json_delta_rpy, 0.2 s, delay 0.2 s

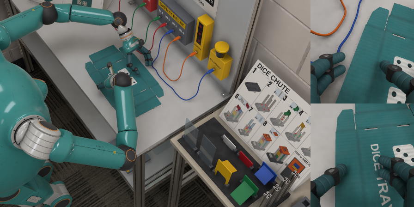R 465 50 24, 10 66 -75, 99 -11 3, 50, tips 0 -34 145, 12 33 147, -12 33 146. L 631 34 26, 10 -64 -76, -97 -24 8, 55, tips 0 37 145, 12 -35 147, -12 -35 147. Base. Camera -88 -1018 1527, 35 46 -81, 82 -58 3

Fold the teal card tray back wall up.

{"right": {"position": {"x": 0.3, "y": -0.3, "z": -4.7}, "grip": 0.40}, "left": {"position": {"x": -2.5, "y": -1.0, "z": 0.9}, "grip": 0.44}}
